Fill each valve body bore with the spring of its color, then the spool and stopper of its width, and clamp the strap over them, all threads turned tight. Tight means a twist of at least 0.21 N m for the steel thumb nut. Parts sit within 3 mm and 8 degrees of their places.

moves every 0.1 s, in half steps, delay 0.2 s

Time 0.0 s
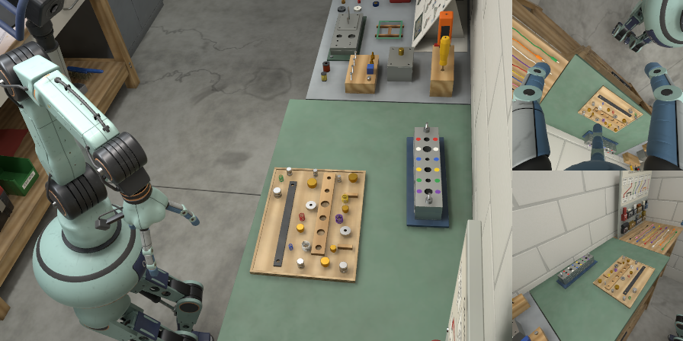C547 R409733426501600500505500600142t500418647i571541647m429541647e349659488

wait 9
Rt500501500i499499500m501499500
Ri496498501m504498501
Rt500519506i484491505m516491505
Rt500524507i483491505m517491505
Rt500524506i483490504m517490504
Rt500524503i483490502m517490502
Rt500517501i483490501m517490501
Rt500512500i483490500m517490500
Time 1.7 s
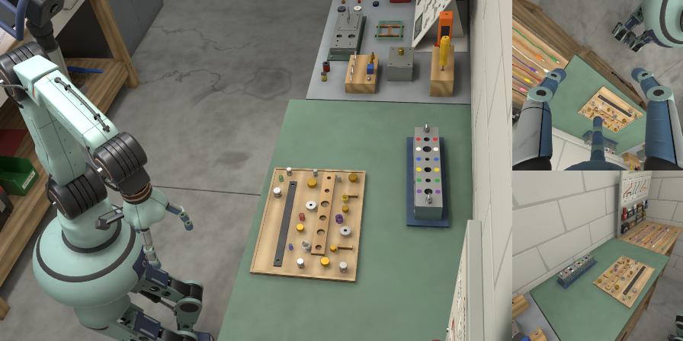C547 R409733426501600500505500600100t500445654i551530652m449530652e349659488

Rt500507498i484490498m516490498
Rt500508498i487493498m513493498
Rt500509497i491495497m509495497
Rt500510496i493496497m507496497
Rt500509496i495497497m505497497
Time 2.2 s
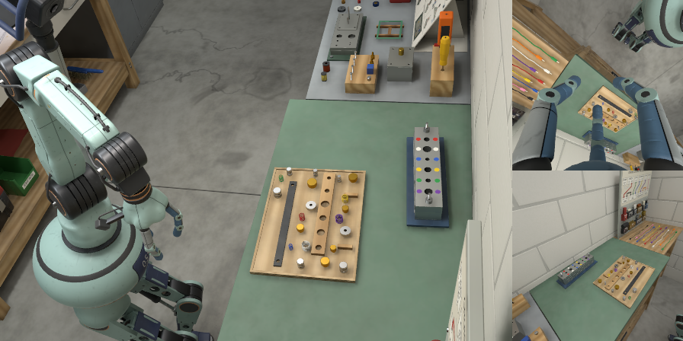C547 R409733426501600500505500600050t500464653i527516651m473516651e349659488

R500498500t500508495i496497497m504497497
R500488500e500488500
R502470499e499470498
R504454500499500498500i499500500m501500500e497454499
R504452500e496450497
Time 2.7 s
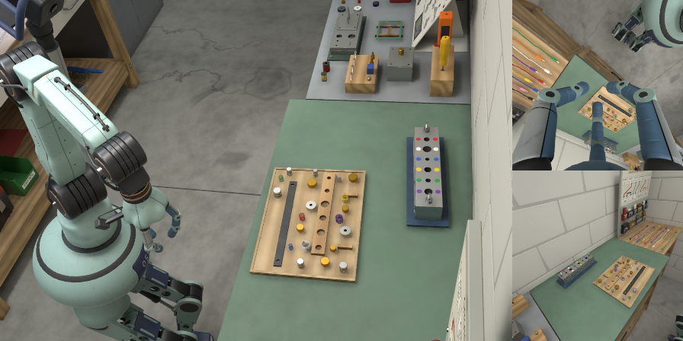C547 R409731426501600500505500600030t500477646i520511647m480511647e349657488

R503460501e498452496
R498474501e499458494
R496492500501500502500e500476496
hold
hold
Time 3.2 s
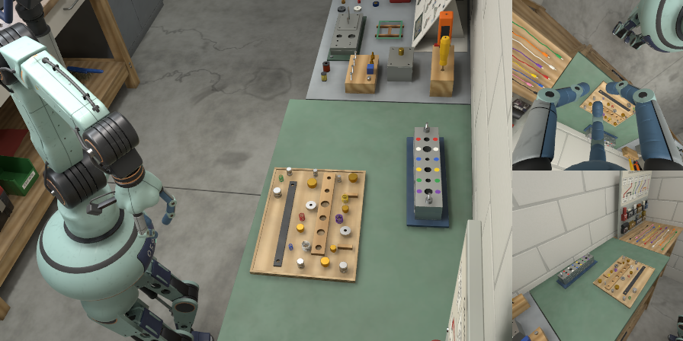C547 R409720426502600500505500600030t500478646i520511647m480511647e348645487

hold
hold
hold
B501502500
B503505499
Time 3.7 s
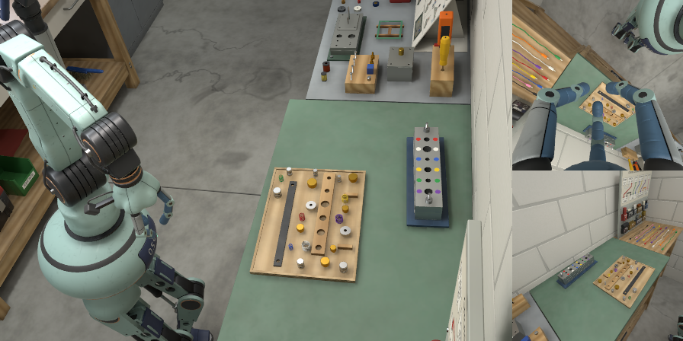C547 R409721426501600500505500600029t500478646i520511647m480511647e348646487

B505509498
B507513497
B510517496
B512520495
B513523494
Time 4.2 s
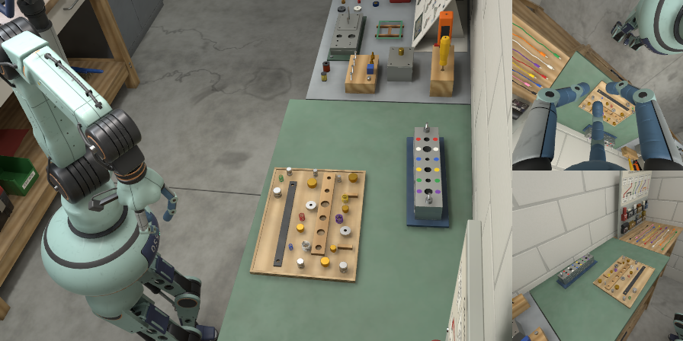C547 R411721429501600500506500600029t500478646i520511647m480511647e352646492

B515526493
B517529493
B518531493
B519533492
B520535491
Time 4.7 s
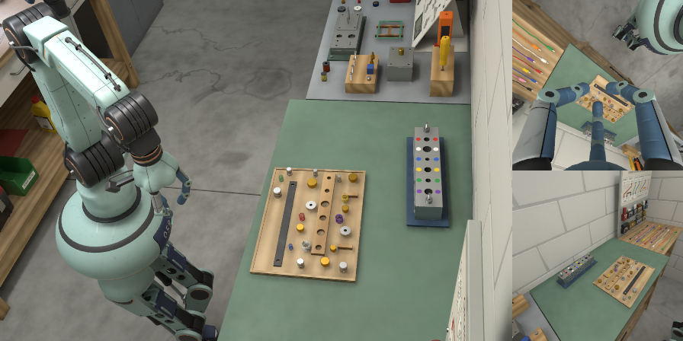C547 R419721441501600500508500600029t500478646i520511647m480511647e361646506

B521537491
B522538491
B522538491
B522538491
B522539490
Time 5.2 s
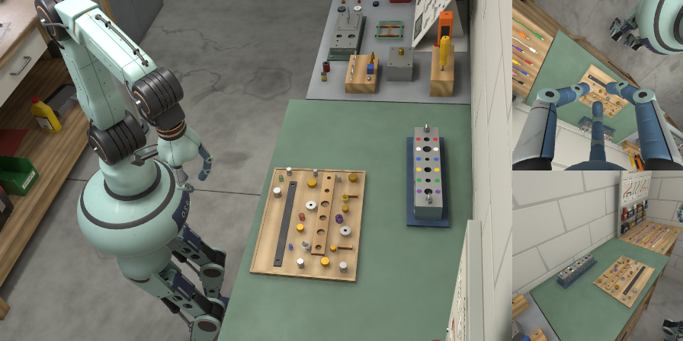C547 R430721458501600500512500599029t500478646i520511647m480511647e374646525

B522538490
B521537491
B521536492
B519533492
B518532492
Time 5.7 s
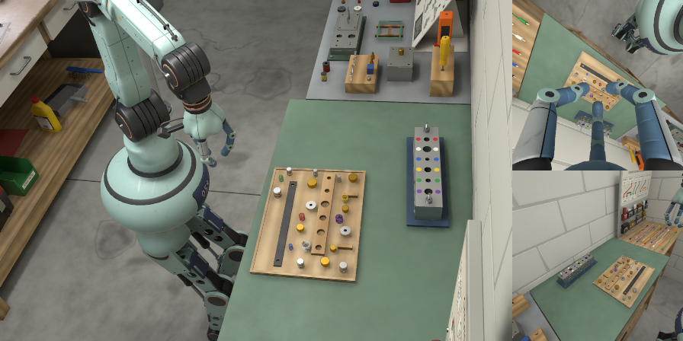C547 R442721475501600500515500599029t500478646i520511647m480511647e389646544

B517530493
B516527494
B514524494
B512522494
B510518495
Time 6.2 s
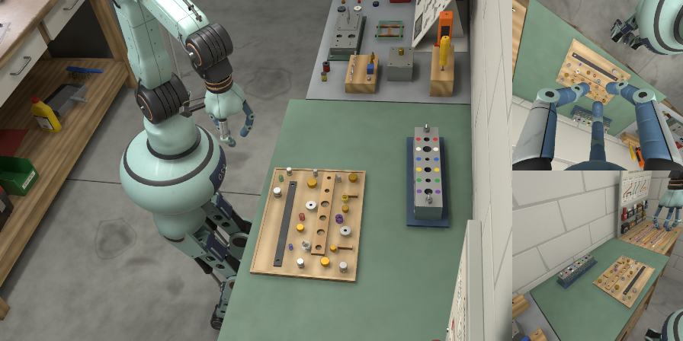C547 R452721488501600500518500598029t500478646i520511647m480511647e400646557

B508514497
B506510498
B504507498
hold
hold
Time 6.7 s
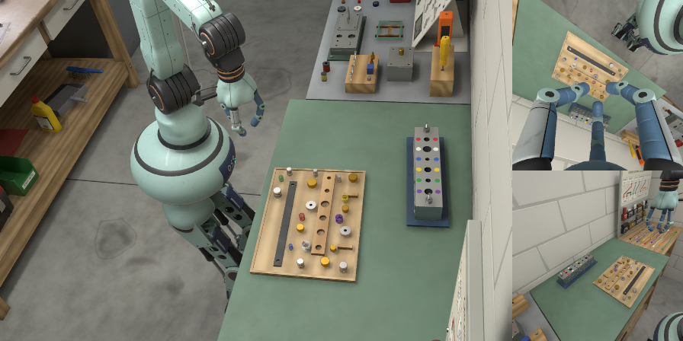C547 R457721494501600500519500598029t500478646i520511647m480511647e405646564

B500501500
B501502500
B502503500
B503504499
B503504499
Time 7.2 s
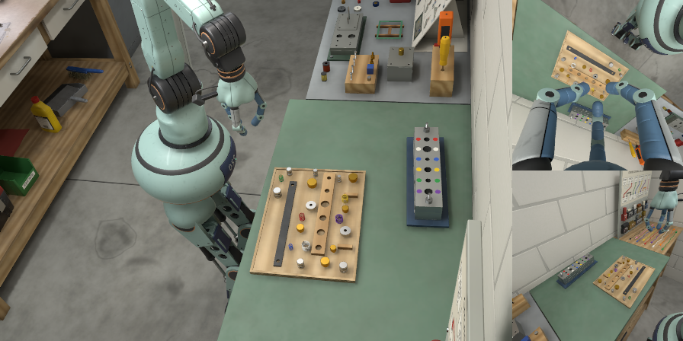C547 R457721495501600500519500598029t500478646i520511647m480511647e406646564

B503505499
B503506499
B503507498
B504507498
B504507498
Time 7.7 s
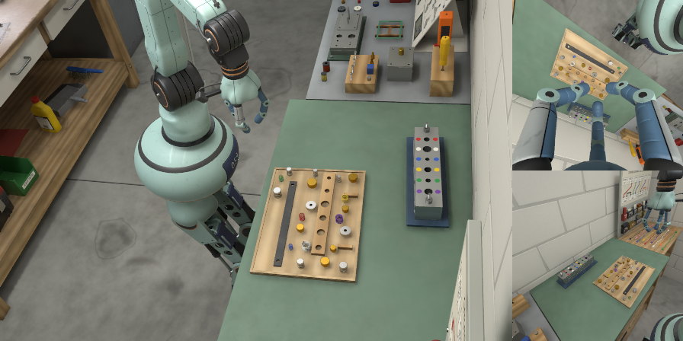C547 R459721497501600500520500598029t500478646i520511647m480511647e408646567

B504507498
B505508498
B505509498
B505509498
B505509498
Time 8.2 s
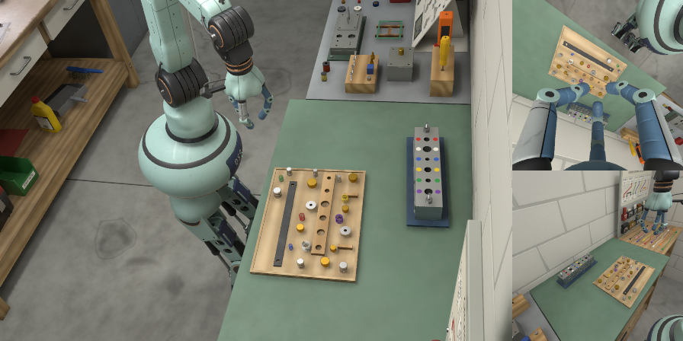C547 R461721500501600500520500598029t500478646i520511647m480511647e411646571

B505510498
B506510498
B506509497
B505509497
B505509498
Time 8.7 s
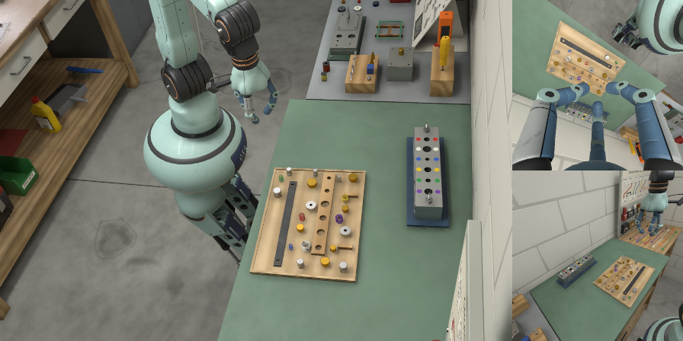C547 R465721505501600500521500598029t500478646i520511647m480511647e415646575

B505509498
B505509498
B505508498
B504508498
B504507498
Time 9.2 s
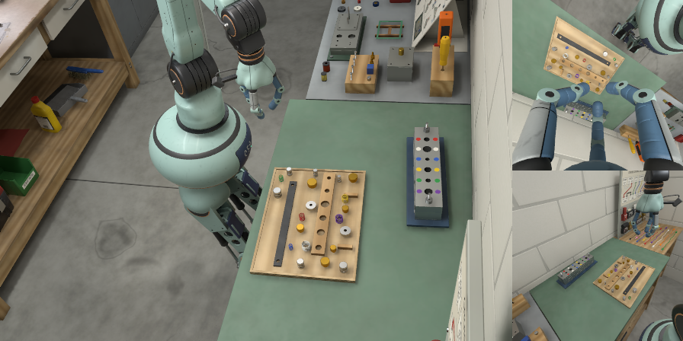C547 R468721508501600500522500598029t500478646i520511647m480511647e419646579

B504507499
B504506499
B503506499
B503505498
B502504499
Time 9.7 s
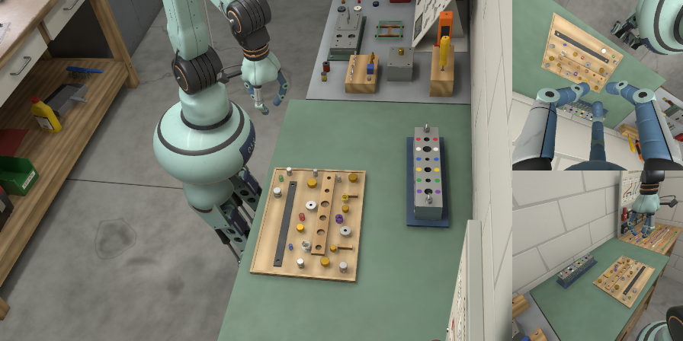C547 R471721511501600500523500597029t500478646i520511647m480511647e422646582

B502503499
B501503499
B501502499
hold
hold
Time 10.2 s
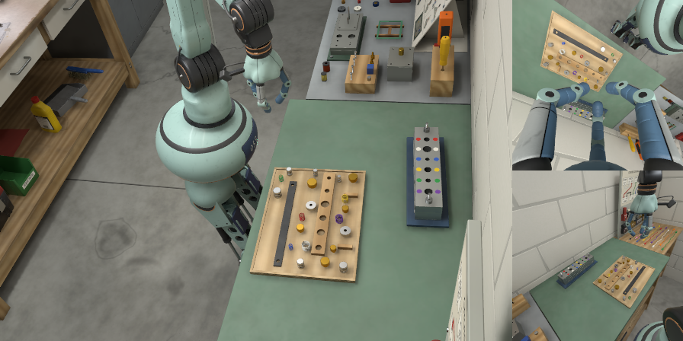C547 R472721512501600500523500597029t500478646i520511647m480511647e423646584

hold
hold
hold
hold
hold
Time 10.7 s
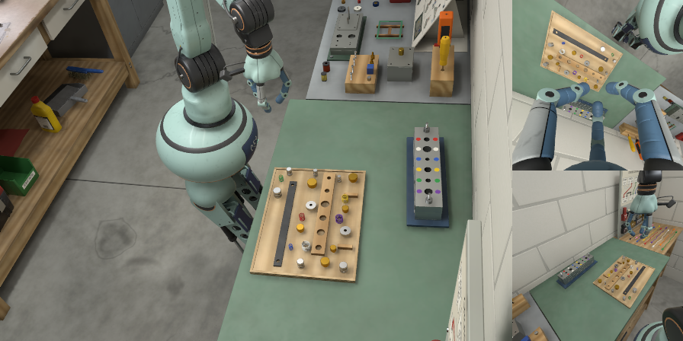C547 R472721512501600500523500597029t500478646i520511647m480511647e423646584

hold
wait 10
R501514493500506500500t500504501i496498500m504498500
R499532482500514500500
R501556468500518500500t500500501i499499499m501499499
R500574459500520500500t500505498i493496497m507496497
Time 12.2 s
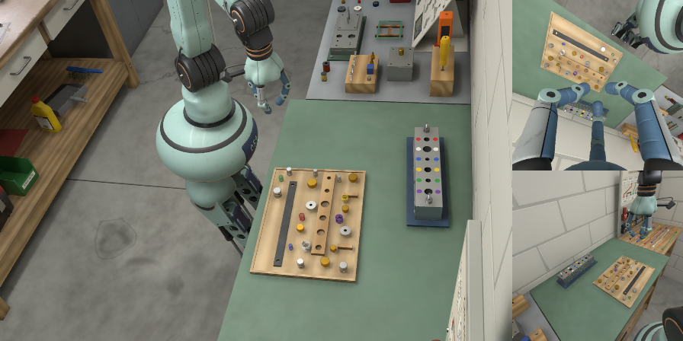C547 R472724511501600500528500596024t500481647i517510647m483510647e424646582

R501586452500522500500t500501500i499499500m501499500
R501588452498524501500t500501500
R501588452498524501500
R501590452500526500500
R500590450500526500500
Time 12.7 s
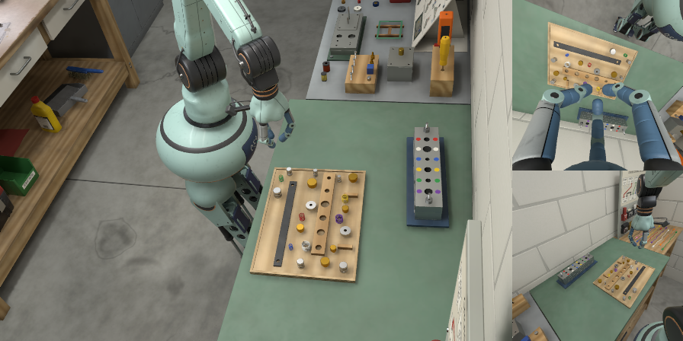C547 R472746498500600500547500588019t500482647i515509646m485509646e433648567

R500588450498526501500
R501588452497528499500
R501586452497528499500
R501588452498526501500
R501586452498524501500
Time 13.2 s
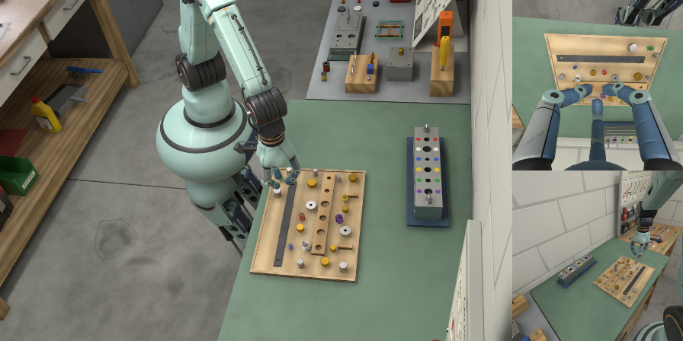C547 R472771484500600500568500573020t500482647i515509646m485509646e442656547

R500588450500526500500
R501584452499524498500
R502576458497522499500
R502564465498520501500
R500546475498518501500
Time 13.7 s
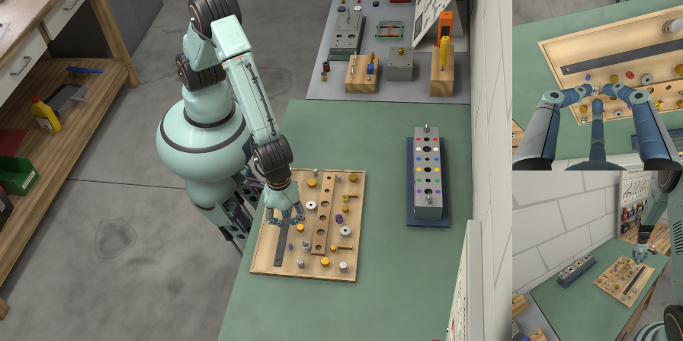C547 R472794471500600501583500556020t500482647i515509646m485509646e449670528

R499530482497516499500
R498514492499510498500
hold
hold
hold
